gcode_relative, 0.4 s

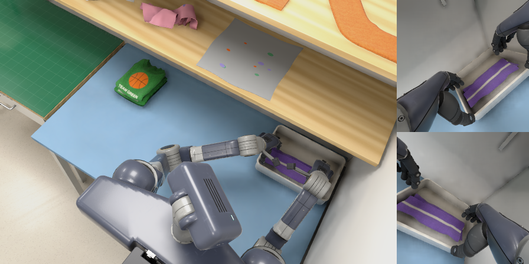R 591 -211 946, 12 2 -99, 99 0 12, 75, tips 15 2 124, 21 92 125, 4 92 125, -12 92 122, -28 93 108. L 576 -35 947, 9 -16 -98, -98 14 -12, 75, tips 15 -2 124, 21 -92 126, 4 -92 126, -13 -93 122, -27 -92 108. Base. Camera -182 -133 2224, 45 26 -86, 58 -82 6

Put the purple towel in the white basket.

T1 G91 G1 X-50.1 Y4.6 Z5.0 A-0.4 B-2.6 C0.0 S88.3
T1 M100 (thumb) 0.9 -4.5 0.0
T1 M100 (index) 0.1 5.2 0.1
T1 M100 (middle) -0.1 5.0 0.0
T1 M100 (ring) -0.1 5.1 0.1
T1 M100 (little) 0.3 3.9 -2.1
T2 G91 G1 X-49.8 Y22.6 Z4.9 A1.2 B-2.4 C0.1 S88.8
T2 M100 (thumb) -0.2 5.4 0.0
T2 M100 (index) 0.1 -5.5 0.1
T2 M100 (middle) 0.0 -5.3 0.1
T2 M100 (ring) 1.0 -5.4 0.1
T2 M100 (little) 0.4 -3.9 -2.1
